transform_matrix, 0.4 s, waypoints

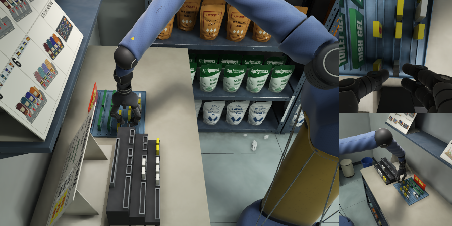R 125 -944 81, -1 0 -100, -34 94 0, 23, tips 0 -23 177, 15 22 178, -15 22 179. Base. Camera 947 -506 1037, -69 -20 -70, -32 95 5
matrix: -0.941 -0.337 -0.006 0.125 -0.337 0.941 0.000 -0.944 0.006 0.002 -1.000 0.081; gripper: 0.023; thumb: 0.000 -0.023 0.177; index: 0.015 0.022 0.178; middle: -0.015 0.022 0.179
base: 0.000 0.000 0.000

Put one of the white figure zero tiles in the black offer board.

matrix: -0.941 -0.337 -0.006 0.125 -0.337 0.941 0.000 -0.942 0.006 0.002 -1.000 0.056; middle: -0.015 0.022 0.178
